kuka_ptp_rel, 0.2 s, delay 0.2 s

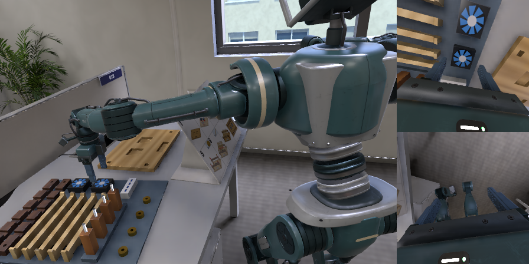R joints 90 43 -80 129 -83 98 -93, 327 -133 209, 0 0 -100, 0 -100 0, 110. L joints 105 95 -118 70 93 -77 44, 298 682 82, 0 0 -100, 94 -35 0, 74. Torso joints 343. Base. Camera -609 477 605, 89 -16 -43, -22 -97 -9

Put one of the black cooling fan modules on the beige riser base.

L: PTP_REL {A1 -2.28, A2 -1.24, A3 -2.39, A4 -0.91, A5 2.49, A6 4.08, A7 -0.36}
